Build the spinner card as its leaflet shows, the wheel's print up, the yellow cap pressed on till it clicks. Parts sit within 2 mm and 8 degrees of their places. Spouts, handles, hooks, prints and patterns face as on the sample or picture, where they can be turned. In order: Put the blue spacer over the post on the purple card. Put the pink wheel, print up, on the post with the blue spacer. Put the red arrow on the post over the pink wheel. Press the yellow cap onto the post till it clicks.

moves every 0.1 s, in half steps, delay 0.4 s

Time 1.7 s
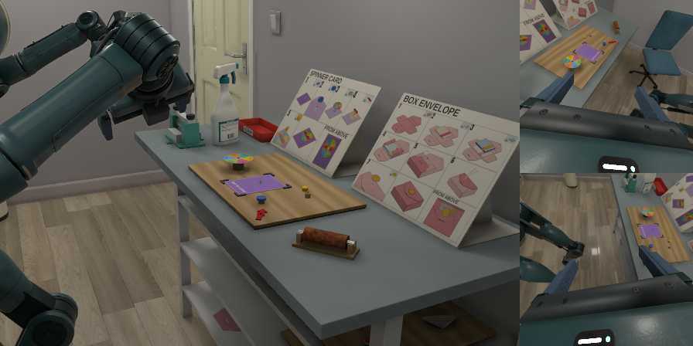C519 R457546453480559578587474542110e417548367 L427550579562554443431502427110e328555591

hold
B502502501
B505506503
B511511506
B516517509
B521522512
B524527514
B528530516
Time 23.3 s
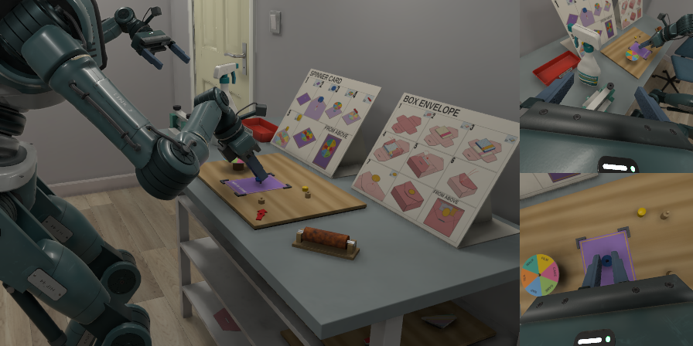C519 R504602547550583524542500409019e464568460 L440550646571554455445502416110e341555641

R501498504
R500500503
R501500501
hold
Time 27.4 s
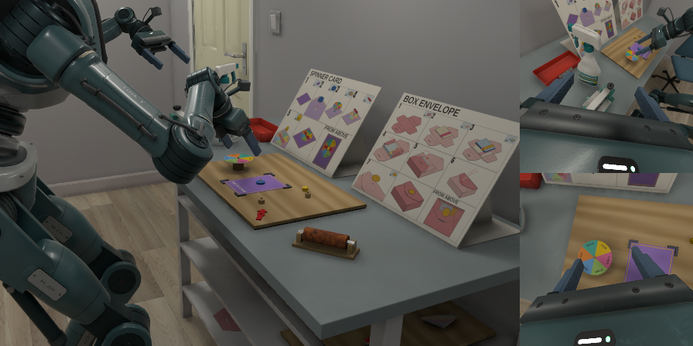C519 R492592569538581544575500434086e468565471 L440551647571554455445502416110e341555641

hold
hold
hold
hold
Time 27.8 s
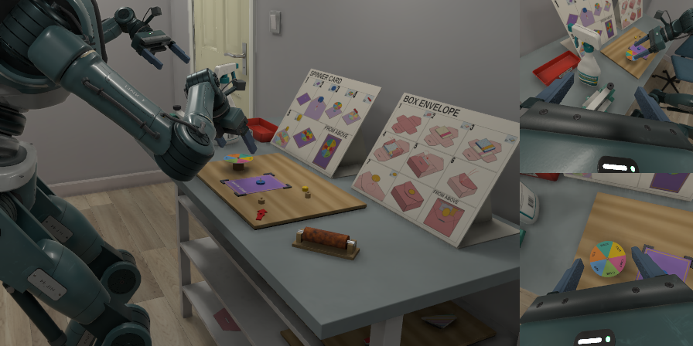C519 R489593574534581548582500442086e469565474 L440550646571554455445502416110e341555641

hold
R504512504
R506524510
R505526509
R504522504
R501518501
R500512500
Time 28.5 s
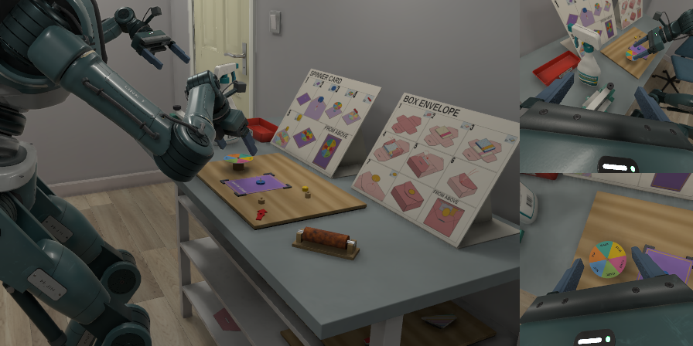C519 R489595574534581548582500442086e468565474 L440550646571554455445502416110e341555641

R500506500
hold
hold
R500500500500498500488
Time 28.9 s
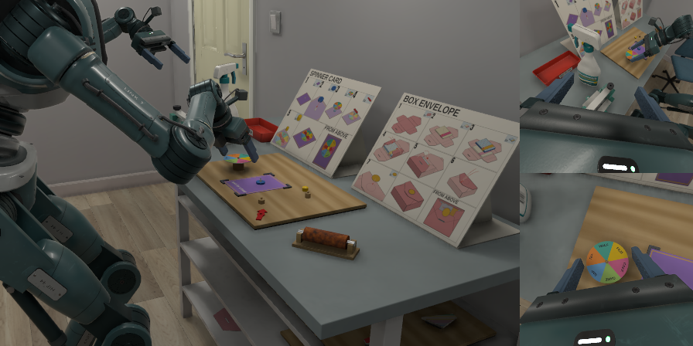C519 R490599575534581548582500442086e467567475 L440550646571554455445502416110e341555641

hold
hold
hold
hold
hold
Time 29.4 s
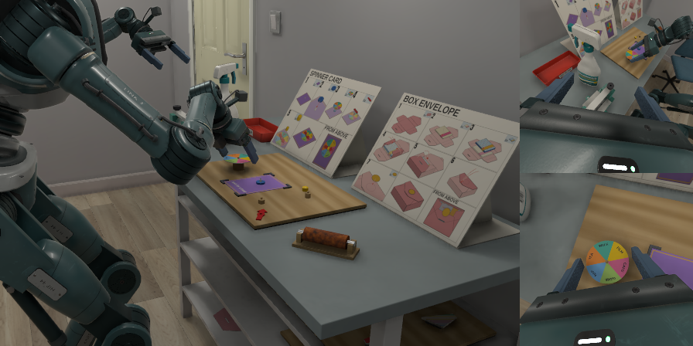C519 R490600575534581548582500443082e467567474 L440550646571554455445502416110e341555641

hold
hold
R500488500
R500478497
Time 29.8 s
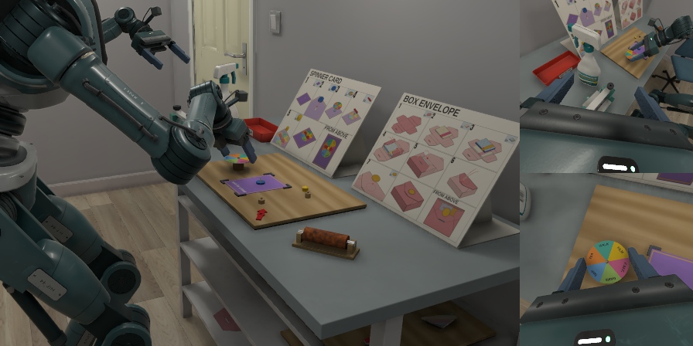C519 R490600575534581548582500443075e467567474 L440550646571554455445502416110e341555641

R508474485
R517476468
R530484444
R540494424
R543502416
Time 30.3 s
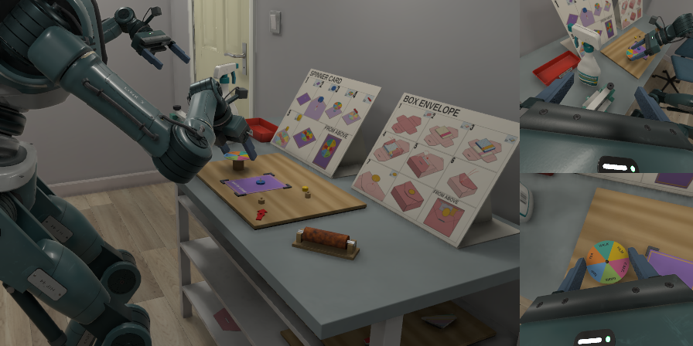C519 R490597575534581548582500443075e468566474 L440550646571554455445502416110e341555641

R542508417
R531518438
R519528461
R511528482
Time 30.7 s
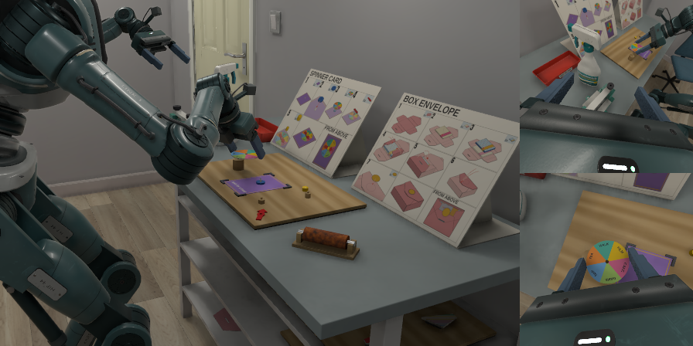C519 R496594563534581548582500443075e469563463 L440550646571554455445502416110e341555641

R506526492
R500520497
R500512500
R500506500
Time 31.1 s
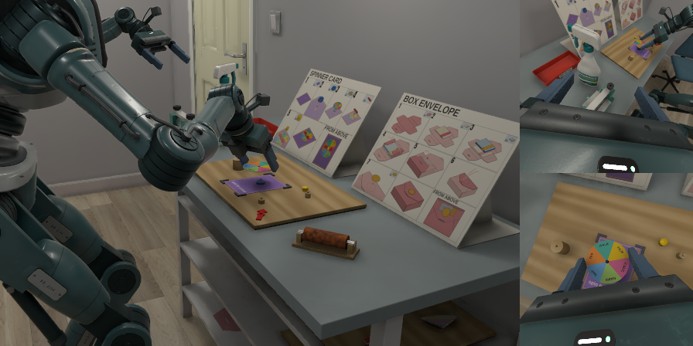C519 R503597549534581549582500443075e467561450 L440550646571554455445502416110e340555641

hold
hold
hold
hold
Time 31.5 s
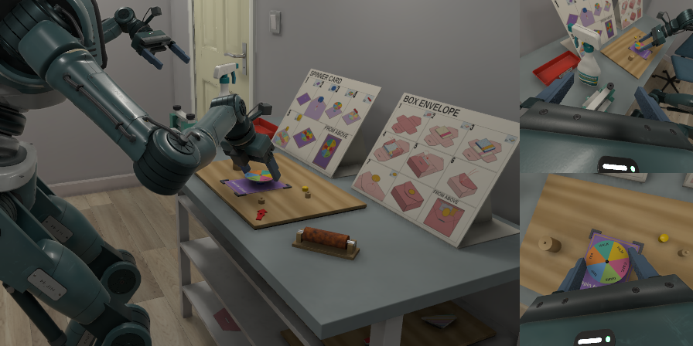C519 R504602548534581548582500443075e465562449 L440550646571554455445502416110e341555641

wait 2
R501502501
R500504503
R500506503
R499508501
R500510500
R500508500
